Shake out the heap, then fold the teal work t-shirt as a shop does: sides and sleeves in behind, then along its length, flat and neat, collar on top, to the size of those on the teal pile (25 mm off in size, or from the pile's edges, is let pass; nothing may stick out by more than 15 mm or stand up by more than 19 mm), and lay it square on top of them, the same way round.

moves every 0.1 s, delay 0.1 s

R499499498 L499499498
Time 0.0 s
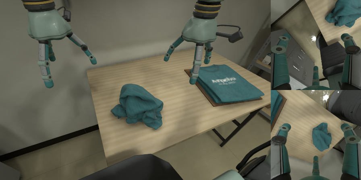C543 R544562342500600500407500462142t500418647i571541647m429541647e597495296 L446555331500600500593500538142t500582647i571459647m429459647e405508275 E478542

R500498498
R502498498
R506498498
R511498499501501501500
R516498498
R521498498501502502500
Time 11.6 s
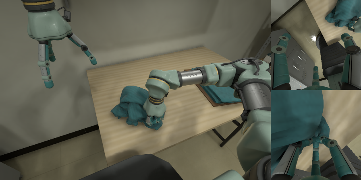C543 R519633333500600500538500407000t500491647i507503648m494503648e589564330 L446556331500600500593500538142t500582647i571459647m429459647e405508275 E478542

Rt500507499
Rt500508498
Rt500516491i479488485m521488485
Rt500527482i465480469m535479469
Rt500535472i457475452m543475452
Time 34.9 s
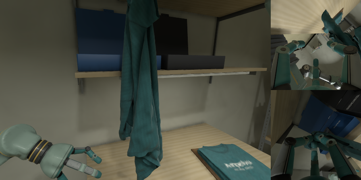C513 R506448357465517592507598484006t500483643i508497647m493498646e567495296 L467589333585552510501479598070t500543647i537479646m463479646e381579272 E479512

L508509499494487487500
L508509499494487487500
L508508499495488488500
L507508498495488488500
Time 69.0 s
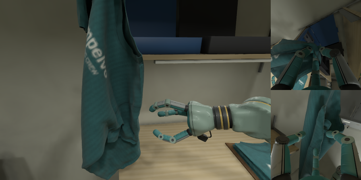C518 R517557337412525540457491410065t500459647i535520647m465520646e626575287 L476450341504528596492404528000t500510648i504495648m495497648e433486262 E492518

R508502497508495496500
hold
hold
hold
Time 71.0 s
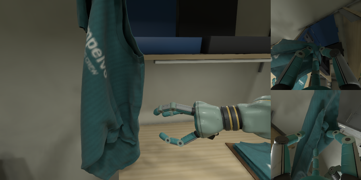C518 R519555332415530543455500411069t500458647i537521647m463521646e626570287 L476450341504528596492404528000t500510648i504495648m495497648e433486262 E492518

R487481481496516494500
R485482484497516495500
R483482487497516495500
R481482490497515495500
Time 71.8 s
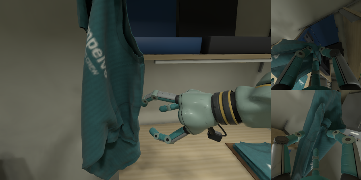C518 R511546325435542563430500428069t500457647i537521647m463521646e611549302 L476450341504528596492404528000t500510648i504495648m495497648e433486262 E492518

R483493503
R486497508
R488498511
R486499513
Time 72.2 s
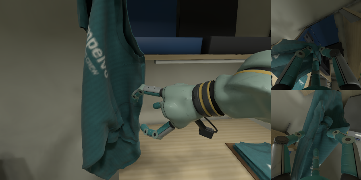C518 R506543326442547567425500434069t500457647i537521647m463521646e602540307 L477450341504528596492404528000t500510648i504495648m495497648e433486262 E492518

R485499514
R484498515
R485499514e490500506
R487499513e491500505
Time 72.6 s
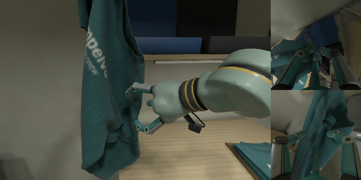C518 R501543331442547567425500434069t500457647i537521647m463521646e598541309 L477450341504528596492404528000t500510648i504495648m495497648e433486262 E492518

R489499510e492501505
R493498506
hold
hold
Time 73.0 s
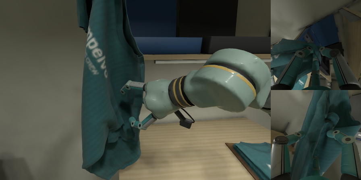C518 R498543335442547567425500434069t500457647i537521647m463521646e595540311 L477450341504528596492404528000t500510648i504495648m495497648e433486262 E492518

hold
hold
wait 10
Rt500504500i496498500m503498500
R499499499t500505500i495497500m504498500
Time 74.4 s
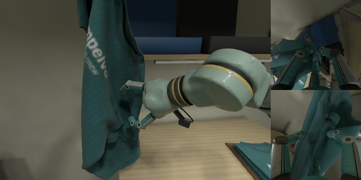C518 R498543335442547567425500434069t500457647i537521647m463521646e595541311 L477450341504528596492404528000t500510648i504495648m495497648e433486262 E492518

Rt500505500m504498500
R498499499t500505500i495497500m504498500
Rt500505500i495497500m504497500
Rt500505500i495497500m504497500
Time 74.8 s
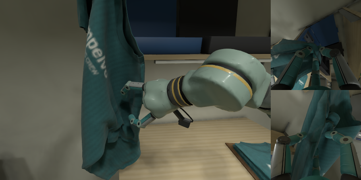C518 R498544335442547567425500434055t500465647i530517647m468518646e595541311 L477450341504528596492404528000t500510648i504495648m495497648e433486262 E492518

Rt500505500i495497500m504498500
Rt500505500i495497500m504498500
Rt500505500i495497500m504498500
Rt500505500i495497500m504498500
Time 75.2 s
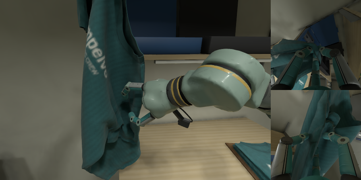C518 R498544335442547567425500434042t500471647i524514647m473516646e595541311 L477450341504528596492404528000t500510648i504495648m495497648e433486262 E492518

Rt500505500i495497500m504498500
Rt500505500i495497500m504498500
Rt500505500i495497500m504498500
Rt500505500i495497500m504498500
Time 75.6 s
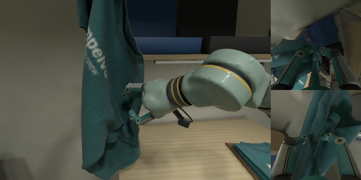C518 R498544335442547567425500434030t500478647i519511647m478513646e595541311 L477450341504528596492404528000t500510648i504495648m495497648e433486262 E492518

Rt500505500i495497500m504497500
Rt500505500i495497500m504497500
Rt500505500i495497500m504497500
Rt500505500i495497499m504498500
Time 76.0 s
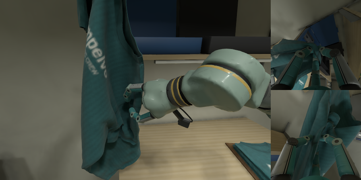C518 R498544335442547567425500434018t500484647i513507647m482510647e595541311 L477450341504528596492404528000t500510648i504495648m495497648e433486262 E492518

Rt500505500i495497499m504498500
Rt500505500i495497500m504498500
Rt500505500m504498500
Rt500505500i496497500m504497500
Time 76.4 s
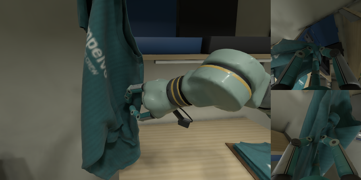C518 R498544335442547567425500434007t500490647i508505647m487508647e595541311 L477450341504528596492404528000t500510648i504495648m495497648e433486262 E492518

Rt500506499i494497499m504497500
Rt500507499i494496499m505497500
Rt500503499m505497500
Ri498497498m505497499
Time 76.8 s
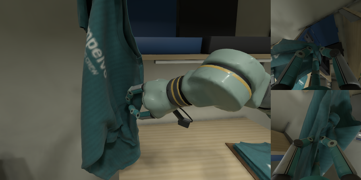C518 R498544335442547567425500434003t500491649i506505649m491506648e595541311 L477450341504528596492404528000t500510648i504495648m495497648e433486262 E492518

Rm506496499
Rm506496499
Rm506496499
Rt500510495i490493494m510494494
Rt500523486i475484480m524485480
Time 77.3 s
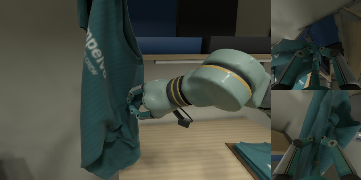C518 R498544335442547567425500434000t500491648i505505647m494505648e595541311 L477450341504528596492404528000t500510648i504495648m495497648e433486262 E492518

Rt500533476i464478464m536479463
Rt500536473i462476458m538476458
R499498499i462476459m537476459
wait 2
R498499499
R498499500
hold
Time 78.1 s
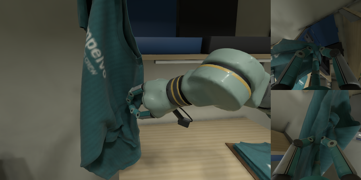C518 R497543336442547567425500434000t500492647i505505647m495506647e595540311 L477450341504528596492404528000t500510648i504495648m495497648e433486262 E492518

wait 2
R498498499
hold
R498498500
hold
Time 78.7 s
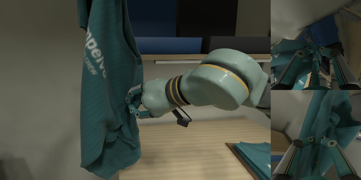C518 R497543336442547567425500434000t500492647i505505647m495506647e594541312 L477450341504528596492404528000t500510648i504495648m495497648e433486262 E492518

R498499500
hold
hold
hold
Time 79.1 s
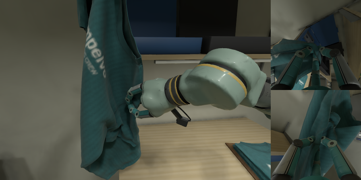C518 R497543336442547567425500434000t500492647i505505647m496506647e594541312 L477450341504528596492404528000t500510648i504495648m495497648e433486262 E492518

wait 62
R506494500502500497500 L494498497
R513489501503499494500 L489497496499499500500
R519483502505498491500 L483496495
R522480502506497489500 L481496495498499500500
R524478503506497488500 L480496495
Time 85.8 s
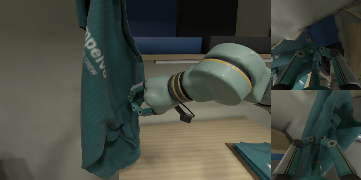C518 R501541337444548568426507434000t500492647i505505647m496506647e597538309 L474450340503528596492405529000t500510648i504495648m495497648e431486261 E492518

R525477503507497487500 L480498495498500499500
R526475504507497487500 L480499495498500499500
R526473504507496487500 L479500495497499499500e491500496
R526471504508496486500 L478500495497499499500
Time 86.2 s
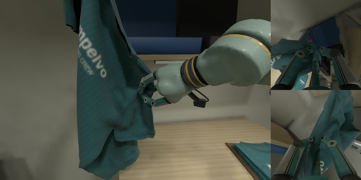C518 R509534339448550569430521432000t500492647i505504647m495506647e602534304 L468450340503530595491405531000t500510648i504495648m495497648e428486261 E492518

R527469504508496486500 L479501494497499499500
R527467503508496485500 L479502494497499499500
R527465504508496485500 L480503494497499500500
R526464504509496484500 L480505494497499500500
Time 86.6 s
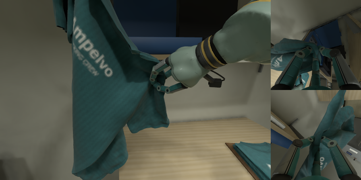C518 R516526340452552571436535431000t500492647i505504647m495506647e605530300 L462450339503533594490406533000t500510648i504495648m495497648e425486259 E492518

R525462505509496484500 L481506495497499500500
R525461504509496484500 L481507495497499499500
R524460504509496484500 L482507495497499499500
R523459504509496484500 L483508494497499499500
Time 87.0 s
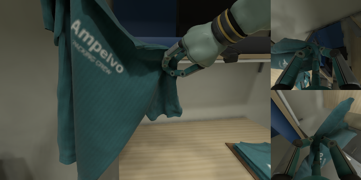C518 R525514342458553574448552433000t500492647i505504647m495506647e607522293 L456452337502537593490407537000t500510648i504495648m495497648e420487259 E492518

R522458504509496484500 L484509494497499499500
R521458504509496484500 L486510495497500499500
R519457503509496484500 L487511495497499499500
R518458503509496485500 L489512496497500499500
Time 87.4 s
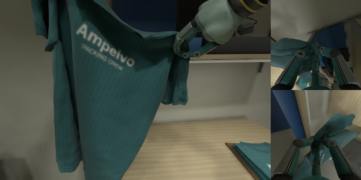C518 R533502344464553577461566436000t500492647i505504647m495506647e605515288 L452456336501539592488409539000t500510648i504495648m495497648e416489258 E492518

R517458503509496485500 L490512495497499500500
R516458503509497485500 L491512495497499500500
R514458503508497485500 L492512495497499500500
R512459502508497486500 L493512495
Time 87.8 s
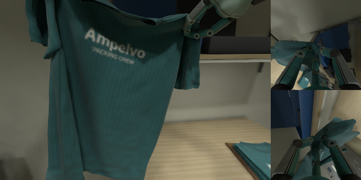C518 R538489346469551580475577441000t500492648i505504647m495506647e602508283 L449460335501542591488410542000t500510648i504495648m495497648e412490258 E492518

R511460502508497487500 L494512496498500499500
R509462502508497488500 L496512496498500499500
R508463502507497488500 L497512497497499499500
R507465502507497489500 L498512497
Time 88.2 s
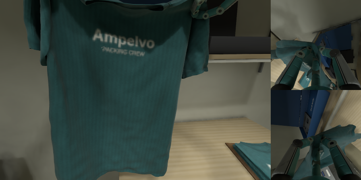C518 R542479347473550582487583446000t500492648i504504647m495506647e599503280 L447463335501544590487411544000t500510648i504495648m495497648e409491258 E492518

R506467501506497489500 L499511497
R504476500 L499507497498500500500
hold
R500494498502500498500
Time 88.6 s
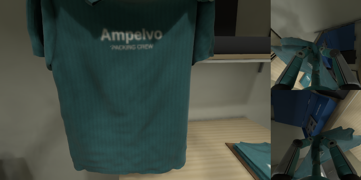C518 R544469348476548585499587451000t500492648i504504647m495506647e593497277 L447467334500546589486412546000t500510648i504495648m495497648e407492258 E492518

R500497498 L500499499500500500500
hold
hold
L500499498
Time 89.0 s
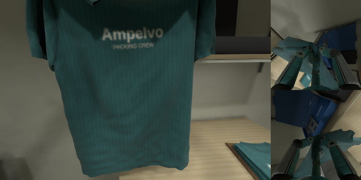C518 R544468348476547585499588452000t500492648i504504647m495506647e593497277 L447468334500547588486412546000t500510648i504495648m495497648e407492258 E492518

hold
hold
hold
hold
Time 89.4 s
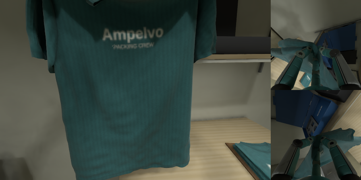C518 R544468348476547585499588452000t500492648i504504647m495506647e593497277 L447468334500547588486412546000t500510648i504495648m495497648e407492258 E492518

R500479499 L499479498
R500463499 L499463498
R499462498 L500461497
R499478497500500500500 L500478497
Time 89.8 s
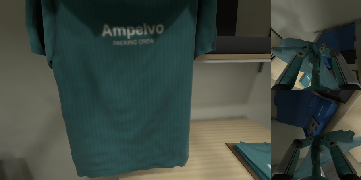C518 R544462348476547585499588452000t500492648i504504647m495506647e586492275 L447462334500547588486413547000t500510648i504495648m495497648e414489257 E492518

R500510497 L500510498
R500538499 L500538499e464515501
R500559500 L499559500e450524500
R500568500 L499569499e449527500
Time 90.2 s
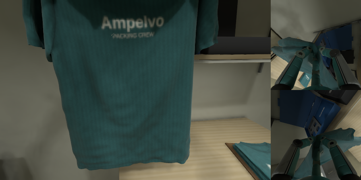C518 R544465348476547585499588452000t500491648i504504647m495506647e592497277 L447464335500546589486412546000t500510648i504495648m495497648e408492258 E492518

R500559498 L499561498e459524501
R500539496 L499540497
R499507496 L500507496
R499474496 L500474497
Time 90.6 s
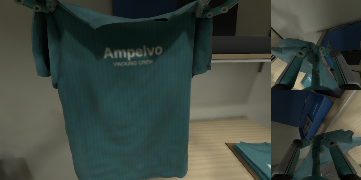C519 R544481348477546585499588452000t500491648i504504647m495506647e602505279 L447481334500546589486412546000t500510648i504495648m495497648e398497257 E492518

R499449497 L500449498
R499434498 L500435498
R499431498 L500432498
R500447498 L499448498
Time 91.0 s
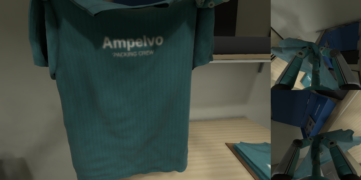C518 R544468348476547585499587451000t500492648i504504647m495506647e591495276 L447468334500547588486413547000t500510648i504495648m495497648e409491257 E492518

R500470498 L499471498
R500505499 L499505498
R500534499 L499534499
R500555499 L499556499
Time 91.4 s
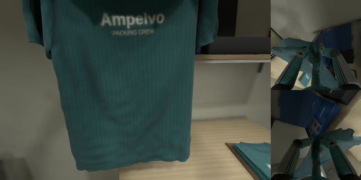C518 R544460348476547585500587451000t500492648i504504647m495506647e588493276 L447460334500547588487412546000t500510648i504495648m495497648e412489258 E492518

R500566499 L499567499
R500561498 L500562498e458524501
R500543497 L499543497
R500512496 L500512497
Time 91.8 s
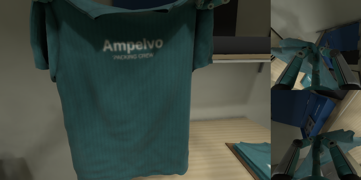C518 R544479348477546585499588452000t500492648i504504647m495506647e602504279 L447479334500546589486412546000t500510648i504495648m495497648e398497257 E492518

R500471497 L500472497
R499446497 L500447497
R499450497 L500450497
R499469497
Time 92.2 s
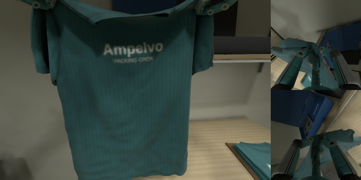C518 R544473348476547585499587452000t500492648i504504647m495506647e595499277 L447473334500547588486412546000t500510648i504495648m495497648e405493257 E492518

hold
hold
hold
hold
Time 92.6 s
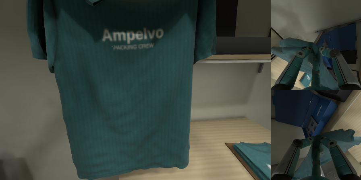C518 R544468348476547585499587451000t500492648i504504647m495506647e593497277 L447468334500547588486412546000t500510648i504495648m495497648e407492257 E492518

hold
hold
R500498498
hold
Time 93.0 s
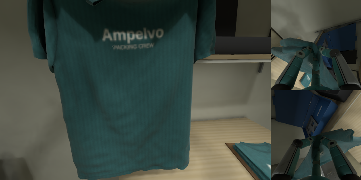C518 R544468348476547585499588452000t500492648i504504647m495506647e593497277 L447468334500547588486412546000t500510648i504495648m495497648e407492257 E492518

hold
hold
hold
hold
